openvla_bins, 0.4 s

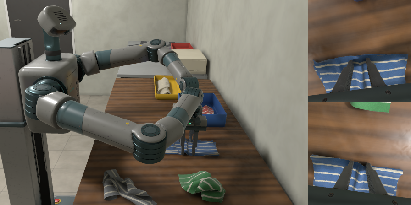R 145 211 1252, -2 90 43, -100 -2 0, 36. L 146 169 1354, -3 95 32, 100 3 0, 36. Base. Camera 676, 2 -93 -37

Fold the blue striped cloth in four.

161 111 121 128 126 133 72 161 111 122 128 125 131 72 128 128 128
